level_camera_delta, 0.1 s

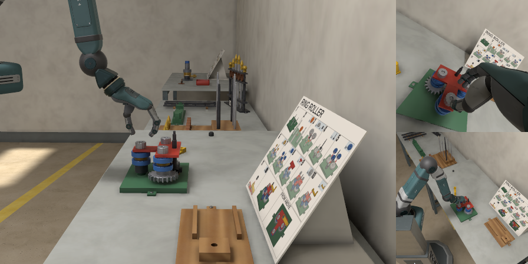R -161 286 1210, 6 98 16, 98 -3 -21, 44, tips 15 17 124, 24 77 125, 6 77 125. Base. Camera 437, 0 23 97, 100 -1 0

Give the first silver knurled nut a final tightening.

R514490491488486496501t499500500i500500500m500501500 B500500500
